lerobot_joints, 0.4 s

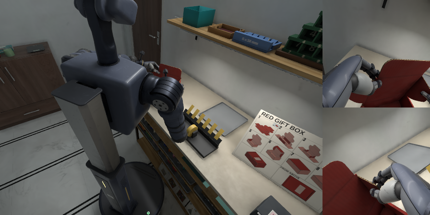R joints 14 10 -41 112 -42 -87 130, 561 -119 170, 82 22 -53, 26 -97 0, 3, tips 15 38 124, 22 58 127, 4 55 125, -10 43 56, -22 41 51. L joints 71 44 -90 89 88 -14 53, 625 67 202, -3 -82 -57, -100 4 -1, 0, tips 15 -41 124, 22 -53 125, 6 -52 124, -10 -43 56, -22 -41 51. Torso joints 780. Base. Camera -355 -392 807, 68 30 -67, 42 -91 2
{"right_j1.pos": 14.3, "right_j2.pos": 10.4, "right_j3.pos": -40.9, "right_j4.pos": 111.6, "right_j5.pos": -41.9, "right_j6.pos": -86.9, "right_j7.pos": 130.3, "right_grip.pos": 3, "right_thumb_x.pos": 15.5, "right_thumb_y.pos": 37.8, "right_thumb_z.pos": 124.2, "right_index_x.pos": 22.4, "right_index_y.pos": 57.5, "right_index_z.pos": 126.7, "right_middle_x.pos": 4.3, "right_middle_y.pos": 54.7, "right_middle_z.pos": 124.5, "right_ring_x.pos": -9.9, "right_ring_y.pos": 42.8, "right_ring_z.pos": 55.6, "right_little_x.pos": -21.9, "right_little_y.pos": 41.4, "right_little_z.pos": 50.8, "left_j1.pos": 70.6, "left_j2.pos": 44.4, "left_j3.pos": -89.6, "left_j4.pos": 89.1, "left_j5.pos": 88.4, "left_j6.pos": -14.2, "left_j7.pos": 53.4, "left_grip.pos": 0, "left_thumb_x.pos": 15.1, "left_thumb_y.pos": -40.5, "left_thumb_z.pos": 123.7, "left_index_x.pos": 22.1, "left_index_y.pos": -52.8, "left_index_z.pos": 124.7, "left_middle_x.pos": 6.4, "left_middle_y.pos": -51.7, "left_middle_z.pos": 124.4, "left_ring_x.pos": -10.0, "left_ring_y.pos": -43.3, "left_ring_z.pos": 55.8, "left_little_x.pos": -21.8, "left_little_y.pos": -41.5, "left_little_z.pos": 50.6, "t1.pos": 780.0, "forward.pos": 0.0, "left.pos": 0.0, "turn_left.pos": 0.0}

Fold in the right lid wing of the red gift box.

{"right_j1.pos": 10.9, "right_j2.pos": 39.0, "right_j3.pos": -33.0, "right_j4.pos": 120.9, "right_j5.pos": -7.1, "right_j6.pos": -58.6, "right_j7.pos": 120.6, "right_grip.pos": 49, "right_thumb_x.pos": 15.0, "right_thumb_y.pos": 14.6, "right_thumb_z.pos": 124.3, "right_index_x.pos": 22.4, "right_index_y.pos": 79.7, "right_index_z.pos": 125.3, "right_middle_x.pos": 5.6, "right_middle_y.pos": 79.5, "right_middle_z.pos": 125.6, "right_ring_x.pos": -9.9, "right_ring_y.pos": 40.2, "right_ring_z.pos": 63.4, "right_little_x.pos": -21.0, "right_little_y.pos": 39.4, "right_little_z.pos": 57.4, "left_j1.pos": 70.3, "left_j2.pos": 43.9, "left_j3.pos": -89.7, "left_j4.pos": 88.5, "left_j5.pos": 89.0, "left_j6.pos": -14.3, "left_j7.pos": 52.6, "left_grip.pos": 0, "left_thumb_x.pos": 16.9, "left_thumb_y.pos": -70.0, "left_thumb_z.pos": 108.7, "left_index_x.pos": 19.8, "left_index_y.pos": -38.2, "left_index_z.pos": 117.7, "left_middle_x.pos": 4.1, "left_middle_y.pos": -33.1, "left_middle_z.pos": 112.1, "left_ring_x.pos": -10.2, "left_ring_y.pos": -43.6, "left_ring_z.pos": 55.6, "left_little_x.pos": -21.4, "left_little_y.pos": -41.5, "left_little_z.pos": 50.7, "t1.pos": 780.2, "forward.pos": 0.0, "left.pos": 0.0, "turn_left.pos": 0.0}
